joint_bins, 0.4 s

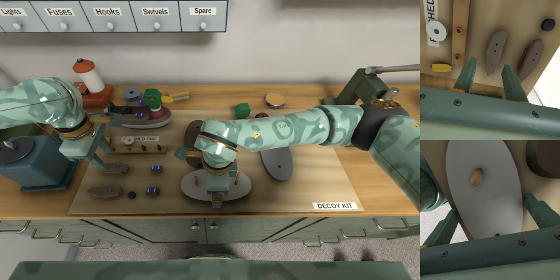R joints 76 17 -94 116 -147 109 -25, 324 -17 37, 1 -1 -100, 100 0 1, 105. L joints 87 66 -95 122 110 -98 -3, 385 296 78, 0 1 -100, -100 -1 0, 41. Torso joints 363. Base. Head 0 54. Camera 131 0 510, 59 0 -81, 0 -100 0

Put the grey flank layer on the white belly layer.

135 126 141 126 133 142 152 255 128 128 128 128 128 128 128 95 128 128 128 128 128 128
